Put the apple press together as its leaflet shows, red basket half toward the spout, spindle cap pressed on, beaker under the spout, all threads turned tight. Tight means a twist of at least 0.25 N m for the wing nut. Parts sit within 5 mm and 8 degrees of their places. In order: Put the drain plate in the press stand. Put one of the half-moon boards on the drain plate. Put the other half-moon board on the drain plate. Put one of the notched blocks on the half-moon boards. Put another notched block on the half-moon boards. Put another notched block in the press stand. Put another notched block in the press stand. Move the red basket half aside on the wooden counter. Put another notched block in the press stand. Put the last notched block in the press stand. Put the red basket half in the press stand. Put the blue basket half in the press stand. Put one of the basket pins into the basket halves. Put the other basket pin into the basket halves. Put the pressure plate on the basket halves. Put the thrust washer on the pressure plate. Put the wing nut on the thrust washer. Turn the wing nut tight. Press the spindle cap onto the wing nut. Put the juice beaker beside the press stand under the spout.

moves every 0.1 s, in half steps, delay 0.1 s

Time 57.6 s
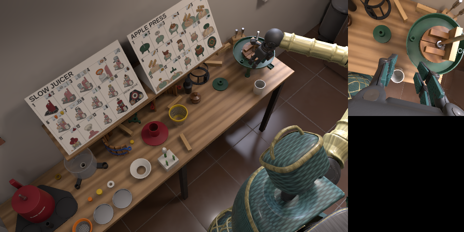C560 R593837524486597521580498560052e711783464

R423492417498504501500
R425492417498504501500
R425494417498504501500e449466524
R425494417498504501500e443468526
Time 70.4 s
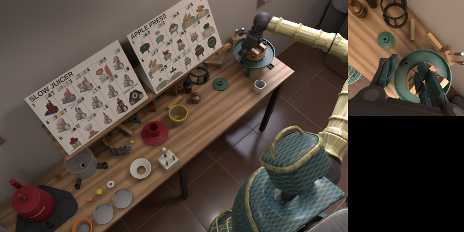C560 R577836548477597508531499595052e690777476

R411544533502466501500e414510542
R427562537502476501500e423522538
R444576538501486502500e434530533
R460582536e443532528
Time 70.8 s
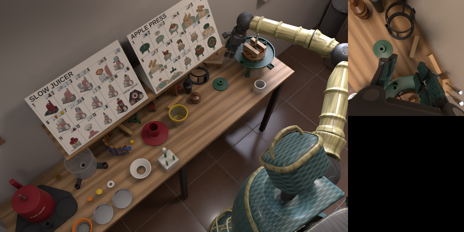C560 R559851557476597503511500599052e673781484

R470578533e456530520
R478560527e467526515
R486540518e478518510
R494518508e493510504
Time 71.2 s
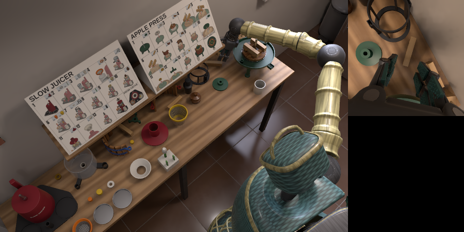C560 R555863562476597503511500599052e664786488

R498504501502500499500
hold
hold
R496522499500500500478
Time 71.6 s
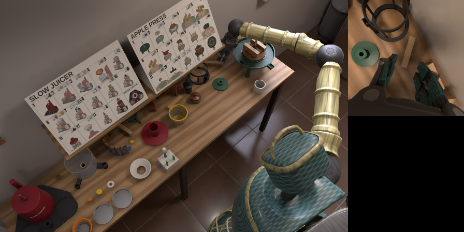C560 R555863562476597503511499599052e664786488

R492544500
R489556499
R491554498e488524508
R498544499e493524506
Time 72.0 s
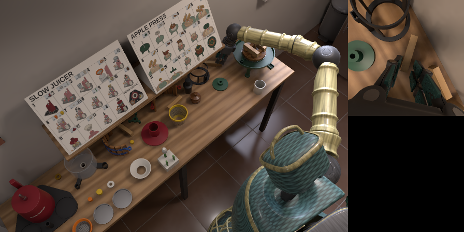C560 R553874562476597503511500599030e661791490

R500532500e497514503
R500516500e497508503
hold
hold
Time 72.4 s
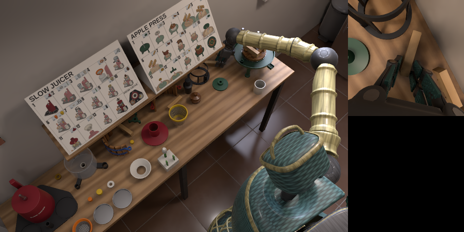C560 R553878562476597503511500599030e661793490

R499498498500500500477
hold
hold
hold
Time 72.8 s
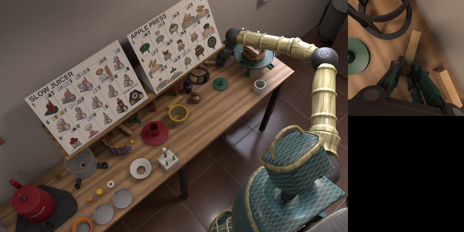C560 R553878562476597503511500599019e661793490

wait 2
R499476498
R501450498500502500500
R505428488500516500500e516466491
R510416475499532498500e531454483
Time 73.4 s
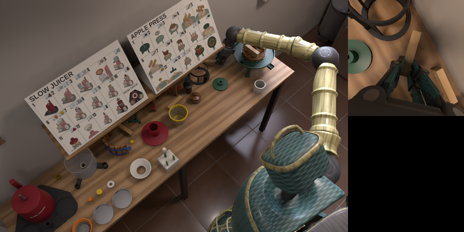C560 R554869561476597504516500599019e663788489

R513410465499544498500e538448479
R516408460500550500500
R520412459498554501500
R524418458498556499500
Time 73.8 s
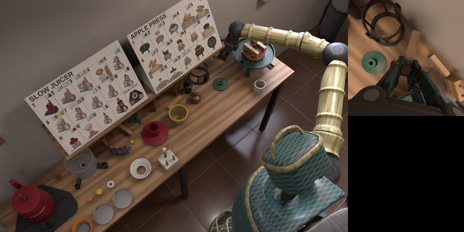C560 R557852555479597512546499589019e672776483

R532426456498556499500e538456473
R542436455498556499500e546466471
R554450454498556499500e550472470
R562462452498556499500e554480469
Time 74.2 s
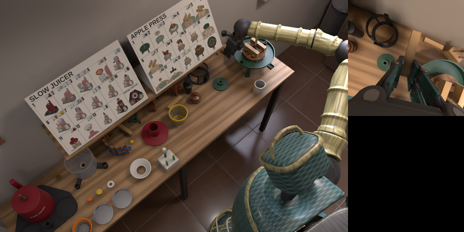C560 R567836544486597520582500557019e682768477

R572474451498556499500e561488467
R584486450499556498500e567500465
R590494448498556499500
R591498452498556499500
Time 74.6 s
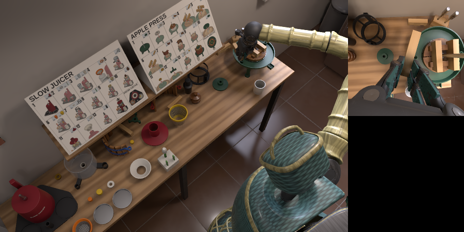C560 R582832534494597524597500523019e697767469

R582500465498556499500
R571502479498556499500
R554506500497556497500e516508491
R536508519497556497500e493498504
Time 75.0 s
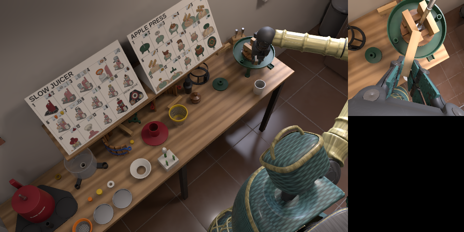C560 R599832528504597524598501481019e706770464

R516510543499556498500e469488517
R500508562499556498500e449478526
R488510576499552498500e431476536
R479510581502548499500e425480537
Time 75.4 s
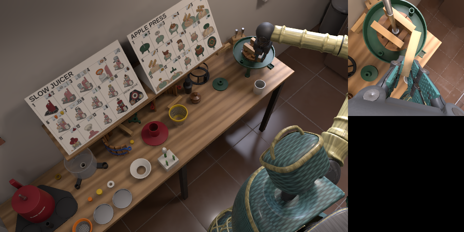C560 R602834539514597518582499442019e696766469

R479510566502536499500e436488530
R485506544502524499500
R493500521502512499500
hold
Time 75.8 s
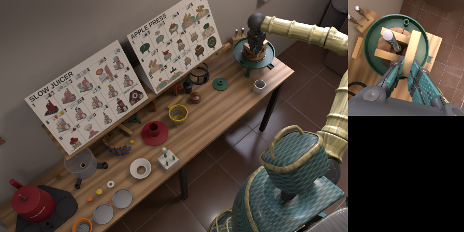C560 R599837552519597514565499424019e685764474

hold
hold
R498500501
R499500502502500499500
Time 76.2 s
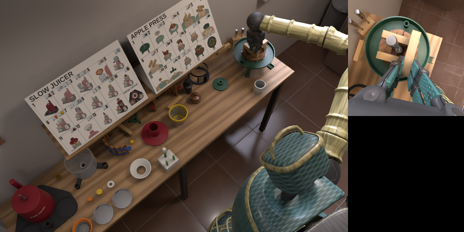C560 R598836552519597515565499424019e685764474

R501502502
R502504501501500498500
R501508502501500498500
R499508502
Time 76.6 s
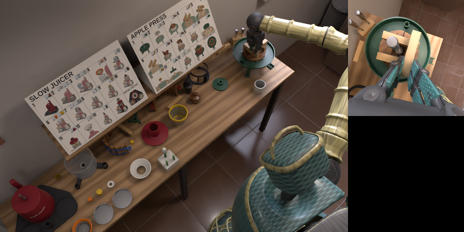C560 R599837553520597516565499424019e685764474

R500508500502500499500
R499508498
R499508498
R499506498
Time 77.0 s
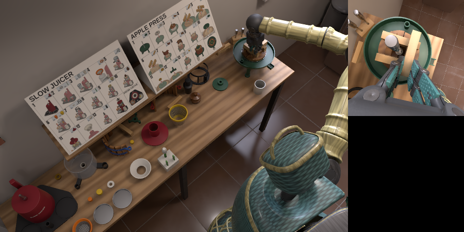C560 R599840553520597517565500424019e685764474

R499506498
R499506498
R499498498500500500500
hold
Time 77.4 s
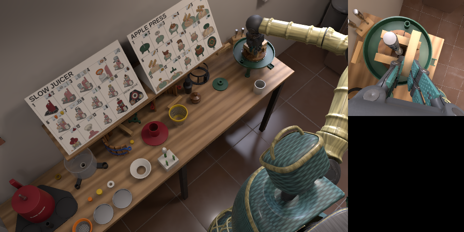C560 R599840553520596517565500424019e685764474

hold
hold
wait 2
R498500501498500501510
R498500501498500501507
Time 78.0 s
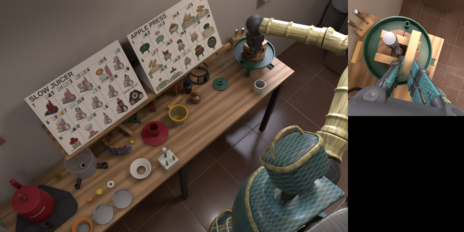C560 R599840553520597517565500424019e685764474

R499500498
hold
R497496497
R484486488
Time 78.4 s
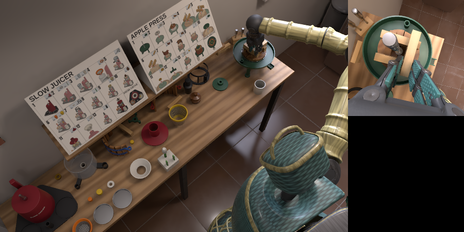C560 R599840553520597516565499424026e685764474

R470476475
R460468467
R453466473502502501500e478482502
R439478506505504505500e460490513
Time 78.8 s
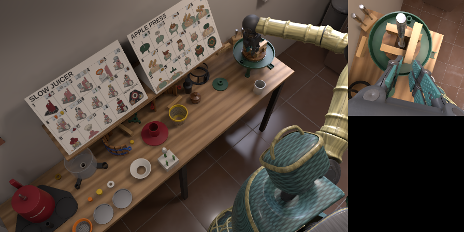C560 R591834547520597517564501423026e681760474

R424494542509506510500e440496523
R417512562511506511500e430500525
R421526567513504509526e425510529
R429544565510504508500e425522531
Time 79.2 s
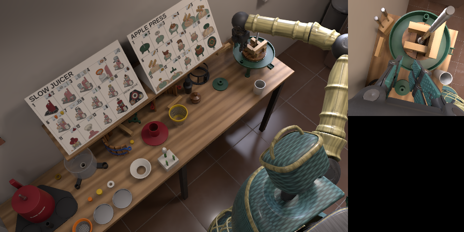C560 R574836559514596523561510421026e666760480

R438564561506502507500e427532530
R444578559505502505500e429540530
R447578558e429546528
R451574555505500503500
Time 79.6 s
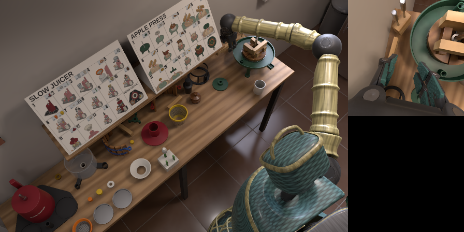C560 R561851572512596526559514420052e649769487

R456568550505500503500
R466550536505500503500
R478534525
R491516513
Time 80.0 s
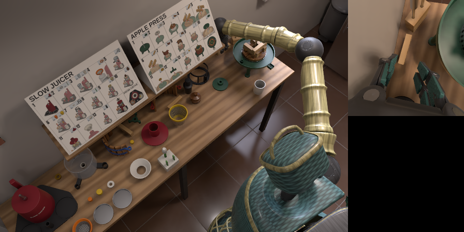C560 R553863580511596527559516421052e637776490

hold
hold
hold
hold
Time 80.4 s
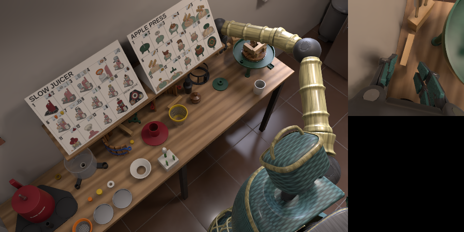C560 R553863581510595528559517421052e637776490

hold
R499520504500502500484e499516502
R501542510e493528506
R502556514502500499500e492534508
R502552516e491530507
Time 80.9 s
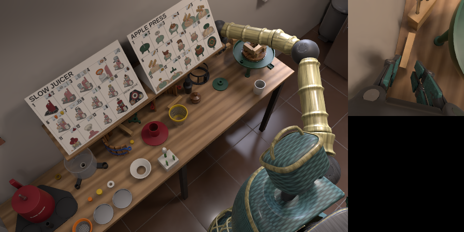C560 R553871583511595528558517421036e635781491

R503542512
R502528508
R501514502
R500502500
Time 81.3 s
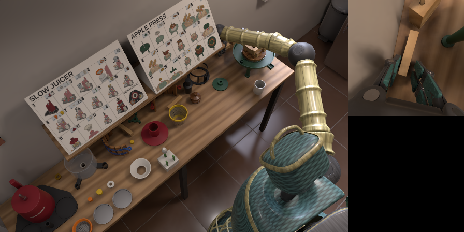C560 R554878585510595529558517421036e634785492

hold
R499498498500500500471
hold
hold
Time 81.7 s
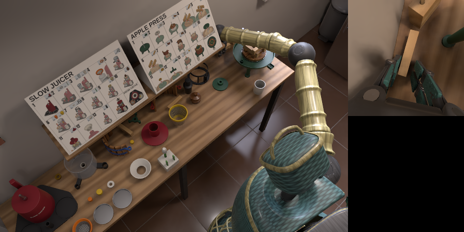C560 R554878585510595529558517421019e634785492

hold
hold
hold
R500476500
R499450498
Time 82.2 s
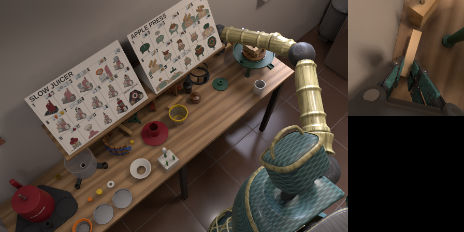C560 R554875585510595529558518421019e634784492

R508426492e521466492
R521414484e537460490
R532404479498500499500e546452485
R536400473e547448483
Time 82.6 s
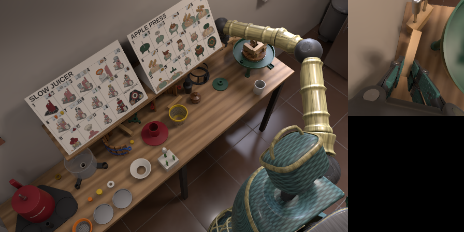C560 R559856581511595528559517421019e641775489

R545404469495500497500e554450479
R555412464495498497500e563456479
R567428459495496497500e576462475
R579448454495496495500e586474472
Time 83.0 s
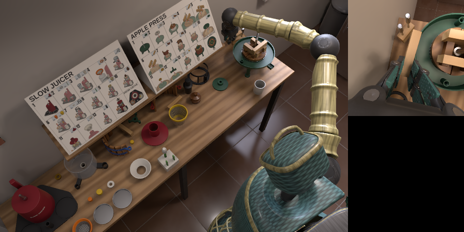C560 R570840575511596527560515421019e656765484

R584470450492494494500e588488474
R580488453493494496500
R563498464495496495500
R543502474495496497500
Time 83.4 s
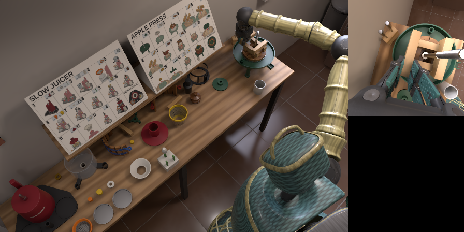C560 R586836565513596524564510424019e674763478

R519502486
R507500496499500498500
hold
hold
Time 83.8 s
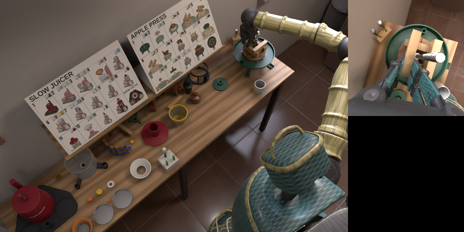C560 R589836564514596523564509424019e676763477

hold
R498500499498500499500
hold
R498500501498500499500
R500500500497500497500
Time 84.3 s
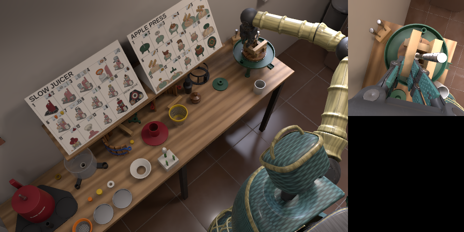C560 R589837564515597521564506424019e675763478

R498500501
R496500499497500497500
R498500499
R500500500497500497500
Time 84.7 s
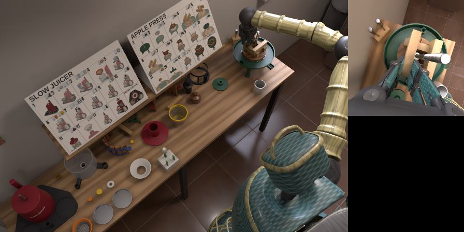C560 R589837564517597519565504424019e673763479

R500500500
R498500501498500499500
R498502501497500497500
R498502499497500497500
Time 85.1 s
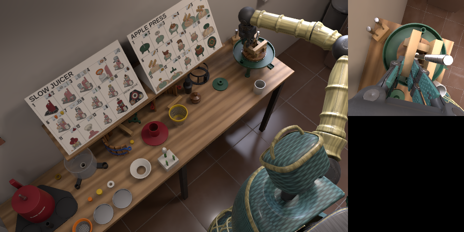C560 R589838564519597517564501424019e671763479

R498504499e497508503
R499506498
R502510499
R500510500
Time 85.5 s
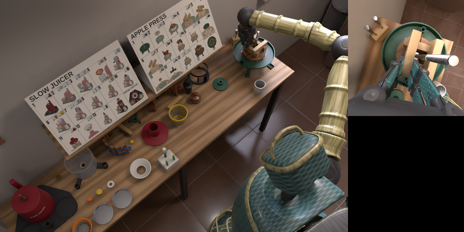C560 R589839564519597516565500424019e671764480

R498510499
R498508499
R499498498
hold
